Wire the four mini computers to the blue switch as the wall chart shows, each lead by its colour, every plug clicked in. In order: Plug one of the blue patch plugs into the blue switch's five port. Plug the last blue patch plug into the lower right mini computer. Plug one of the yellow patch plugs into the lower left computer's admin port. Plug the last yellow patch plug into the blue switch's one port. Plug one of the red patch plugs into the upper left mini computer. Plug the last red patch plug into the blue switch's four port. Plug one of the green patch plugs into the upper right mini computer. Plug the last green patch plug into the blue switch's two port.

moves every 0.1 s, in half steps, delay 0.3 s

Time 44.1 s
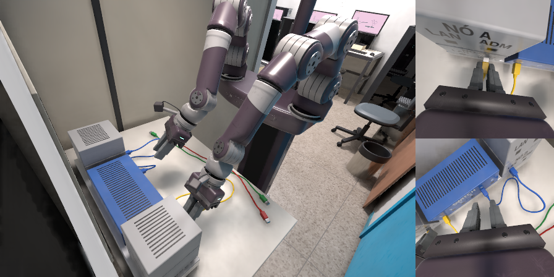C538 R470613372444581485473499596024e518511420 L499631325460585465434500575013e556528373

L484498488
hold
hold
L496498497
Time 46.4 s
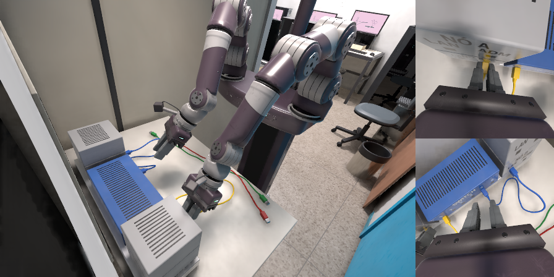C538 R469613372444581485473499596024e518511420 L498631324460584464434500575013e555528372

R501498506500502500505 L502494504
R502502517499506498500 L510482510
R502506529499512498497 L520470516500498500500
R503508544500520500500 L531466520500490500505
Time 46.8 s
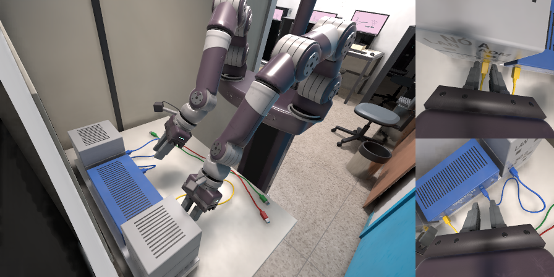C538 R469613372444581485473499596024e518511420 L498631324460585464434500575024e555528372

R503510557500528500500 L542472523500482500500
R504514563500530500500 L554486525500472500497
R503516566499530498500 L562498528502466499500
R503514566499530498500 L566504526501464497500
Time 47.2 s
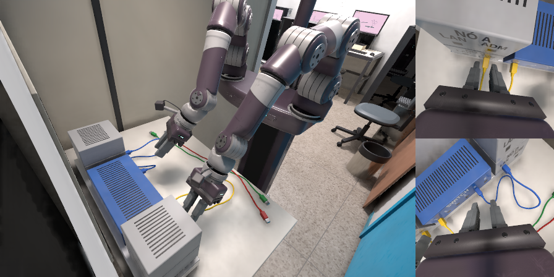C538 R470614377443582490482499598026e518511421 L501626326461584463431500573029e558523375

R505514565502532499500 L566504526501462497500
R505514565502532499500 L570504529502462499500
R505514565500532500500 L570504529500462500500
R506514567499532498500 L570506529499462498500
